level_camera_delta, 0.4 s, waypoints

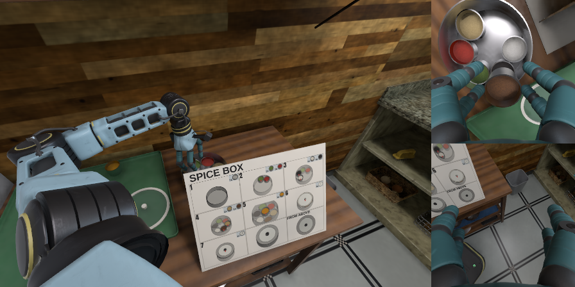R 417 340 51, 12 67 73, 99 -4 -13, 112, tips 19 -66 131, 19 66 131, -19 66 131, -19 -66 131. L -81 496 456, 16 99 -4, -23 0 -97, 50, tips 19 33 131, 19 -33 131, -19 -34 131, -19 34 131. Base. Head 45 42. Camera 636, 0 67 74, 100 0 0

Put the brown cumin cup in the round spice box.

R501500500500500500500r500500500 L590508480499543499501t500500500i500500500m500512498r500489499 B500500500
